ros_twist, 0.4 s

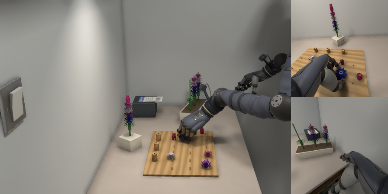R 335 -147 104, 34 37 -86, 78 -63 3, 96, tips 15 -12 123, 21 106 124, 4 106 125, -13 107 122, -28 104 102. L 516 221 26, 31 -28 -91, -68 -74 0, 20, tips 15 -23 124, 15 -72 125, 6 -43 67, -10 -40 60, -21 -40 55. Camera 115 1601 652, 36 -88 -30, -93 -37 -5

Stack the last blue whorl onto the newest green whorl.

right_twist: {linear: {x: 0.000, y: 0.000, z: 0.000}, angular: {x: 0.00, y: 0.00, z: 0.00}}
right_gripper: {position: 0.096}
right_thumb: {thumb_x: 0.000, thumb_y: 0.000, thumb_z: 0.000}
right_index: {index_x: 0.000, index_y: 0.000, index_z: 0.000}
right_middle: {middle_x: 0.000, middle_y: 0.000, middle_z: 0.000}
right_ring: {ring_x: 0.000, ring_y: 0.000, ring_z: 0.000}
right_little: {little_x: 0.000, little_y: 0.000, little_z: 0.000}
left_twist: {linear: {x: 0.009, y: -0.041, z: 0.108}, angular: {x: 0.00, y: 0.00, z: -0.14}}
left_gripper: {position: 0.005}
left_thumb: {thumb_x: 0.000, thumb_y: 0.000, thumb_z: 0.000}
left_index: {index_x: 0.000, index_y: 0.000, index_z: 0.000}
left_middle: {middle_x: 0.000, middle_y: 0.000, middle_z: -0.006}
left_ring: {ring_x: 0.000, ring_y: -0.003, ring_z: -0.006}
left_little: {little_x: -0.001, little_y: -0.003, little_z: -0.006}
